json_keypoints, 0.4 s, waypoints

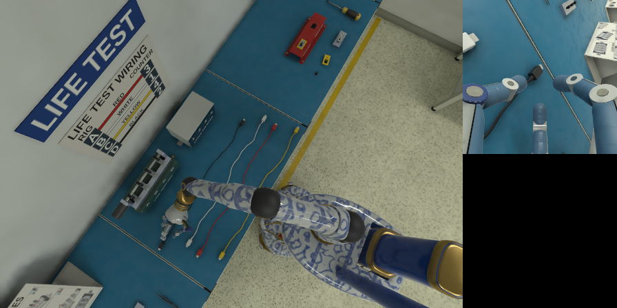R 633 342 60, 5 85 -53, 89 21 42, 36, tips 0 -26 147, 22 13 146, -22 13 146. Base. Camera 439 149 1139, 11 -21 -97, -89 -46 0
{"arm": {"points": [627.0, 240.6, 123.2, 607.9, 336.4, 48.1, 657.5, 348.2, 71.4], "thumb": [0.0, -26.0, 146.6], "index": [22.5, 13.2, 146.5], "middle": [-22.5, 13.0, 146.5]}, "base": [0.0, 0.0, 0.000]}

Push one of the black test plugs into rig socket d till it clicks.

{"arm": {"points": [626.5, 247.6, 114.4, 608.6, 344.2, 39.9, 658.6, 355.2, 63.6], "thumb": [0.0, -26.4, 146.2], "index": [22.8, 13.4, 146.6], "middle": [-22.8, 13.3, 146.6]}, "base": [0.1, 0.1, 0.000]}
